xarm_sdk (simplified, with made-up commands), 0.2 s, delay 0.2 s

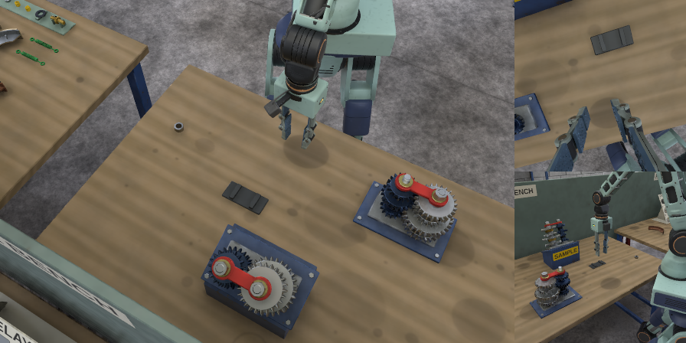R 418 -86 172, 0 1 -100, -47 -88 -1, 40. Base. Camera 1111 -132 1131, -52 -3 -85, -6 100 0
arm.set_servo_cartesian([418.2, -86.0, 171.8, -179.7, 0.3, -28.1])
arm.set_gripper_position(244)
base.move(0.0, 0.0, 0.0)

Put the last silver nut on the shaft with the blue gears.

arm.set_servo_cartesian([381.2, -172.0, 142.7, -179.7, 0.3, -27.6])
base.move(0.0, 0.1, 0.0)
